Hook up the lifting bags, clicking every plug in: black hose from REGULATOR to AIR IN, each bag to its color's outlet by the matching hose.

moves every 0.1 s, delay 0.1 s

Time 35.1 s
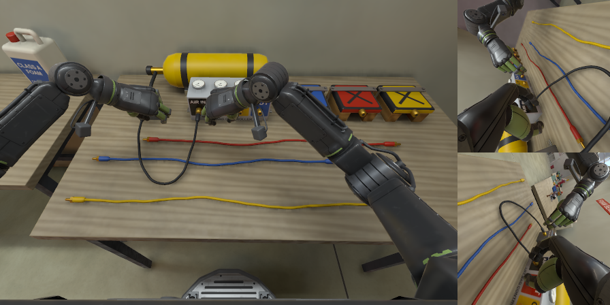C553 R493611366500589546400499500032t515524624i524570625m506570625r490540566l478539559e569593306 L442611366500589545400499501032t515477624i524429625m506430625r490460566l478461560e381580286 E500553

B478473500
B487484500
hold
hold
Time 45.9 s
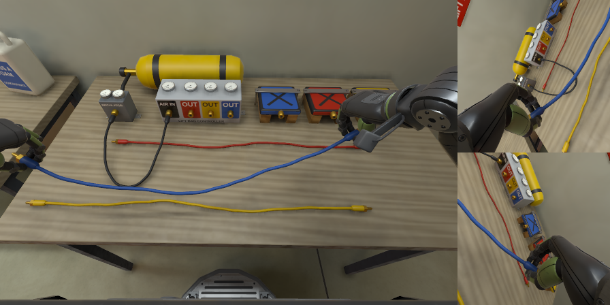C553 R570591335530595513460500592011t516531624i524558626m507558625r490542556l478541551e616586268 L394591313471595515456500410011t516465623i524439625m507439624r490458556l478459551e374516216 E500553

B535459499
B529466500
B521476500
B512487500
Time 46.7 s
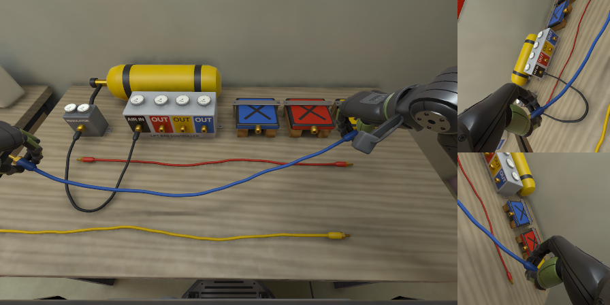C553 R569590334530594514460499591011t516531624i524558626m507558625r490542556l478541551e618586272 L393591312471595515456500410011t516465623i524439625m507439624r490458556l478459551e377516217 E500553

hold
hold
hold
hold
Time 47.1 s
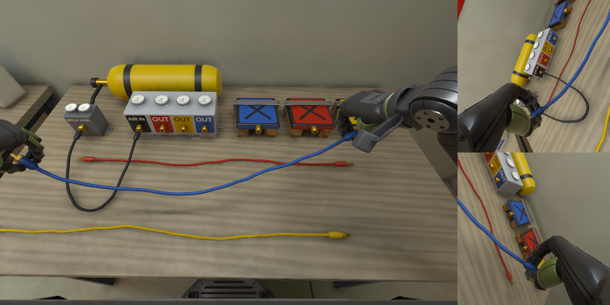C553 R569591334530595513460500592011t516531624i524558626m507558625r490542556l478541551e618586271 L393591313471595515456500410011t516465623i524439625m507439624r490458556l478459551e376516218 E500553

hold
Ri498491497m499489495r500501499
hold
R500499500500499500500 L502499500500501500500
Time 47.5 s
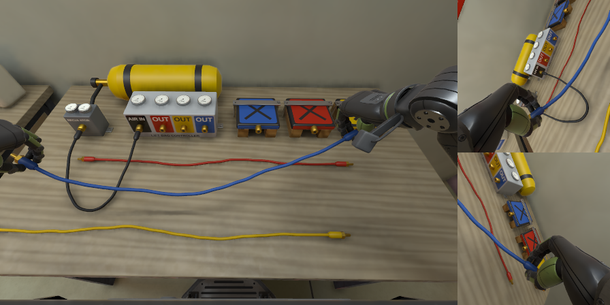C553 R570591334530595513460500592011t516531624i524558626m507557625r490542556l478541551e618586271 L393591313471595515456500410011t516465623i524439625m507439624r490458556l478459551e377516218 E500553

R494499501500494499500 L511499505501507501500
R485499501501488498500 L521499512501513502500
R478499502501484498500 L531499518501517502500
R474499502501483499500 L539499522502518502500
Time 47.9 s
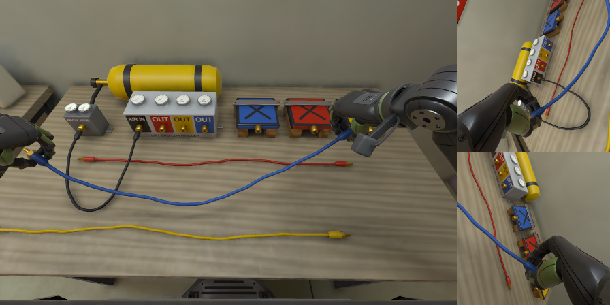C553 R565590335530594518449500586011t516531624i524558626m507557625r490543556l478541551e617586273 L399591317471594519445500417011t516465623i524439625m507439624r490458556l478459551e374518221 E500553

R472500501501483499500 L544499522502517502500
R473500500501484499500 L546499520501516501500
R477499499501487499500 L540498515501512501500
R482499498501489500500t500519494 L531498509502509500500
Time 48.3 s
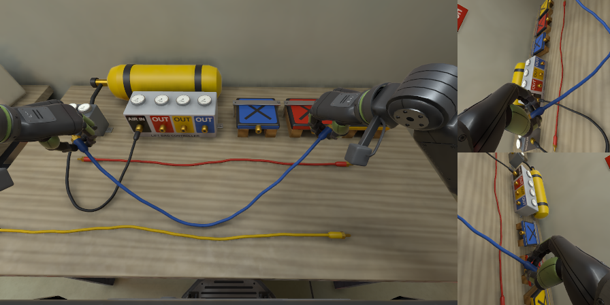C553 R553591336526593526430500571011t516531624i524558626m507557625r490543556l478541551e613588278 L418591326475593527426499433011t516465623i524439625m507439624r490458556l478459551e367535236 E500553

R486498497501491500500 L527498507502508500500e504578536
R485499496501490500500 L530498506501509500500
R481499495501487499500 L541498507501512501500
R479500495502485499500 L549500507502515502500
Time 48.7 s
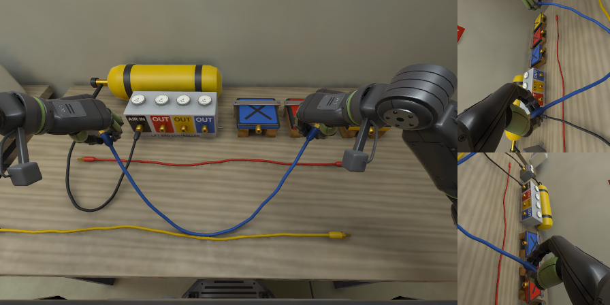C553 R546591335523592531420500559011t515531624i524558626m507557625r490543556l478541551e610589281 L431591330479592532417501444011t516466623i524439625m507439624r490458556l478459551e367566252 E500553

R478502495502484500500 L552502506502516501500
R479504497502484500500 L550504507502516501500
R479506508502484499500 L546505516502515501500
R480507521502483499500 L541507526502515501500
